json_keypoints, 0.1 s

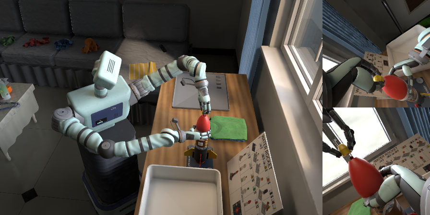R 536 354 260, -36 91 -21, 93 36 0, 63, tips 9 3 104, 17 78 105, 4 79 105. L 530 356 373, 6 0 -100, -98 20 -6, 14, tips 12 -26 104, 18 -52 105, 3 -53 104. Base. Camera 1295 -353 1242, -66 40 -63, 54 84 -2
{"right": {"points": [578.7, 245.0, 285.2, 497.2, 339.1, 260.1, 574.7, 369.5, 260.2], "thumb": [9.5, 3.0, 104.3], "index": [17.4, 78.4, 105.2], "middle": [4.4, 79.3, 105.2]}, "left": {"points": [523.1, 355.7, 493.0, 513.7, 359.3, 372.2, 546.6, 352.5, 374.1], "thumb": [11.9, -26.3, 103.8], "index": [17.7, -51.8, 104.7], "middle": [3.2, -53.3, 104.5]}, "base": [0.0, 0.0, 0.000]}

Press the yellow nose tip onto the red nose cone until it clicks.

{"right": {"points": [578.9, 244.7, 285.0, 504.5, 341.6, 259.8, 568.0, 366.5, 260.0], "thumb": [10.6, 30.2, 101.4], "index": [16.9, 60.2, 105.2], "middle": [3.3, 70.3, 105.1]}, "left": {"points": [523.4, 355.8, 492.9, 520.4, 358.0, 372.5, 540.2, 353.9, 373.6], "thumb": [13.0, -40.8, 99.2], "index": [17.0, -42.4, 101.6], "middle": [3.9, -46.7, 101.7]}}
